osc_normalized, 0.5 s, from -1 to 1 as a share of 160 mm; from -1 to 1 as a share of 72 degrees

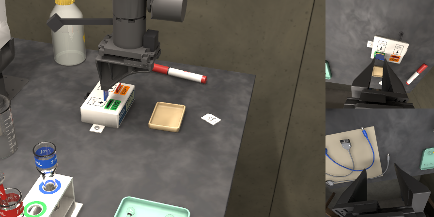R 399 -297 127, -1 5 -100, -4 100 5, 75. L 309 312 87, -2 -1 -100, -2 100 -1, 24. Camera 604 -421 579, -20 79 -57, 97 26 2

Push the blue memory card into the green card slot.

[0.000, 0.000, 0.000, 0.000, 0.000, 0.000, -1.00, 0.016, 0.004, -0.019, 0.000, -0.007, -0.015, 0.45]
